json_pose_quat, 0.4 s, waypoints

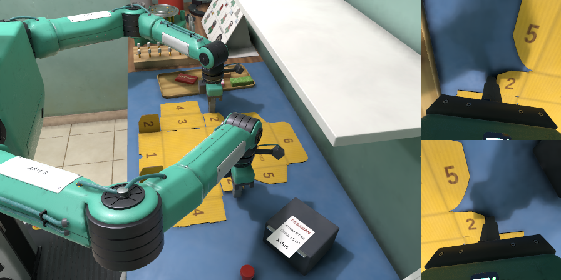R 640 -225 12, 0 0 -100, -2 -100 0, 0. L 651 153 12, -1 1 -100, -4 -100 -1, 0. Base. Camera 447 -800 706, 16 74 -65, 98 -20 1
{"right": {"position": [0.640, -0.225, 0.012], "rotation": [0.001, 1.000, -0.009, 0.001], "gripper": 0.000}, "left": {"position": [0.651, 0.153, 0.012], "rotation": [0.006, -1.000, 0.019, 0.005], "gripper": 0.000}, "base": [0.000, 0.000, 0.000]}

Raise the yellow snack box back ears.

{"right": {"position": [0.641, -0.207, 0.042], "rotation": [0.000, 1.000, -0.009, 0.001]}, "left": {"position": [0.650, 0.133, 0.041], "rotation": [0.005, -1.000, 0.019, 0.005]}, "base": [0.000, 0.000, -0.001]}
